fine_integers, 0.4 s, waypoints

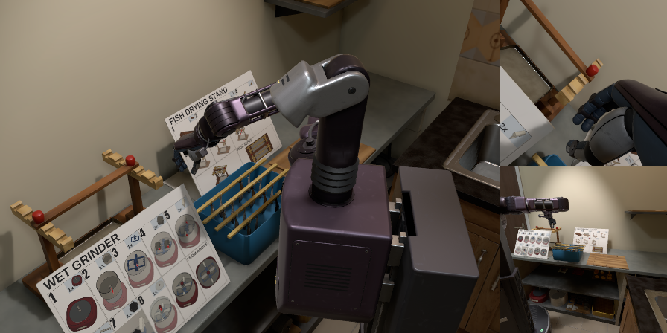R 382 -386 305, 1 -6 -100, 93 -36 3, 18, tips 12 24 104, 20 55 105, 6 55 105, -8 34 56, -18 33 50. Base. Camera 89 609 1079, 11 -79 -60, -99 -14 1
38249,-38566,30480,25394,17467,-383,1778,1225,2420,10419,1965,5452,10524,553,5464,10515,-828,3376,5588,-1799,3285,5042,0,0,0

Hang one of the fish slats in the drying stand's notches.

26338,-45454,24643,26479,16304,-76,1755,1212,2458,10429,1964,5471,10529,556,5482,10522,-834,3448,5573,-1760,3219,4993,-11,-16,-1
